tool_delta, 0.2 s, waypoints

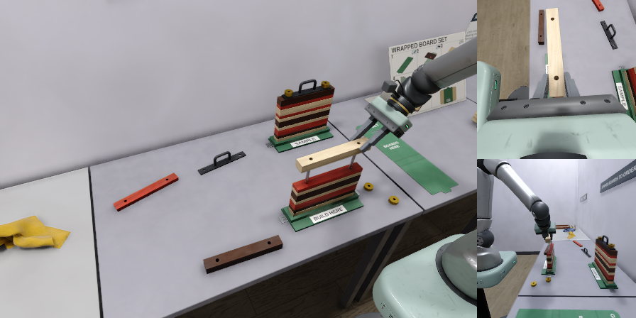R 327 542 652, -64 73 -24, -38 -4 92, 30. Camera 777, 0 68 74, 100 1 0

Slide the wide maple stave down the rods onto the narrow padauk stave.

R497500504500500500470
